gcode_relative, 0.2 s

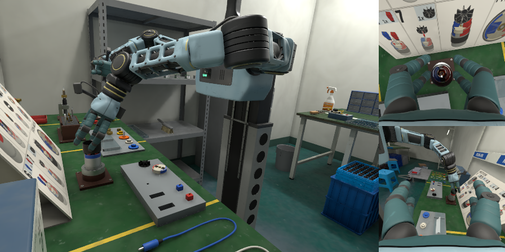R 449 -240 288, 2 100 -7, 98 -1 20, 112, tips 19 -66 131, 19 66 131, -19 66 131, -19 -66 131. L 598 63 120, 50 -9 -86, -18 -98 -1, 41, tips 19 28 131, 19 -28 131, -19 -29 131, -19 29 131. Base. Camera 680 663 323, -55 -79 -26, -83 55 6

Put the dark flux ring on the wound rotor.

T2 G91 G1 X0.2 Y-0.2 Z-7.7 A0.0 B0.0 C0.0 S40.9
